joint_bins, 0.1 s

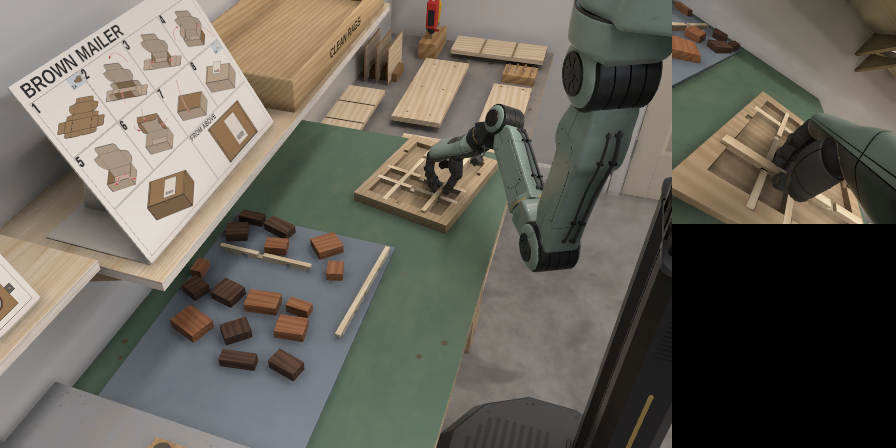R joints 63 3 108 28 -83 -44, 393 -363 41, 4 -1 -100, 97 -25 4, 6, tips 19 44 149, 31 68 150, 8 70 150, -13 51 67. Torso joints 668. Base. Camera 122 996 1050, 30 -71 -64, -93 -36 -3

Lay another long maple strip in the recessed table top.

128 128 128 128 128 128 0 128 128 128 128 128 128 128 128 128 128 128 128 128 128 128 128
